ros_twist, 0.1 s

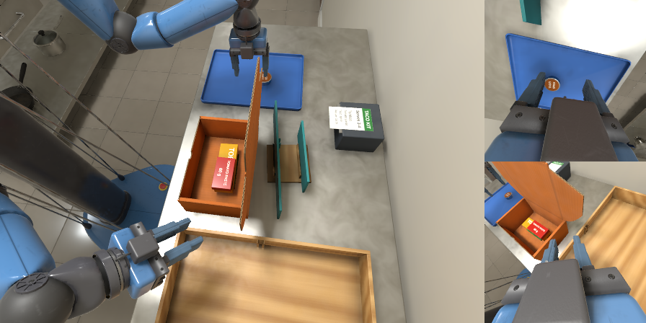R 487 -213 1036, 57 59 -57, 71 -70 -1, 32. L 537 296 960, 6 -1 -100, -100 -2 -6, 76. Base. Camera 617 -295 1511, -10 46 -88, 99 14 -4

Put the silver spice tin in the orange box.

right_twist: {linear: {x: 0.000, y: 0.000, z: 0.000}, angular: {x: 0.00, y: 0.00, z: 0.00}}
right_gripper: {position: 0.032}
left_twist: {linear: {x: 0.107, y: 0.211, z: -0.062}, angular: {x: 0.01, y: 0.16, z: -0.02}}
left_gripper: {position: 0.076}
cmd_vel: {linear: {x: 0.000, y: 0.000}, angular: {z: 0.00}}
